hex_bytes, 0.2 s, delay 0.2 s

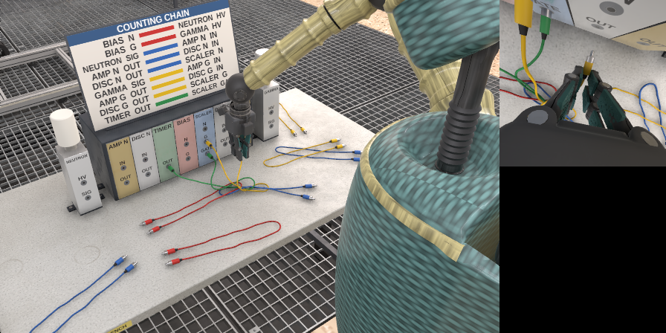R -54 891 1306, -4 100 5, 82 0 57, 12. Camera 961, -2 59 81, 100 3 0

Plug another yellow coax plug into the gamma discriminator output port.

8017FE8008008007FFF01
